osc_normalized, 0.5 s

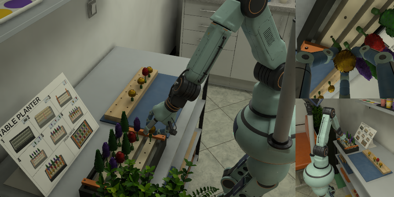R 398 319 143, 51 5 -86, 85 15 51, 27, tips 0 -21 146, 19 11 146, -19 11 146. Base. Camera 80 1215 981, 28 -76 -59, -94 -34 0

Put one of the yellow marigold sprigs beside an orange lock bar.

[0.032, -0.018, -0.074, 0.000, 0.000, 0.000, 0.82, 0.000, 0.000, 0.000, -0.002, 0.007, 0.004, 0.006, 0.009, 0.000, 0.000, 0.000, 0.000]
